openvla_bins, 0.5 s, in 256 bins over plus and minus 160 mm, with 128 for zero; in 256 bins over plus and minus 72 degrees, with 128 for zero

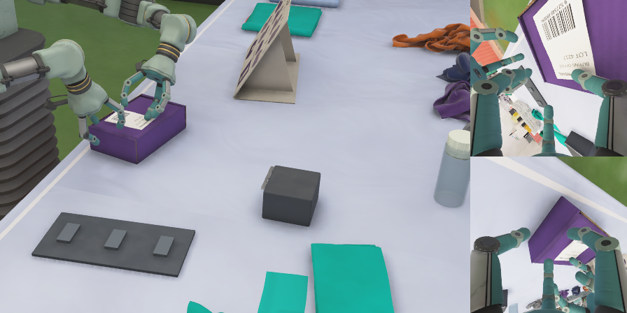R -331 -72 1594, 20 62 76, 36 -77 53, 65, tips 0 -41 146, 35 20 147, -35 20 146. L -237 -119 1637, -38 91 -16, 14 23 96, 79, tips 0 48 146, 41 -24 147, -41 -24 146. Base. Camera 1656, 3 -86 -51

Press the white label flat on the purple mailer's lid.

128 140 137 129 128 130 116 128 128 128 128 128 128 128 128 128 128 128 128 128 128 128 156 128 128 128 128 128 128 128 128 128 128 128 128
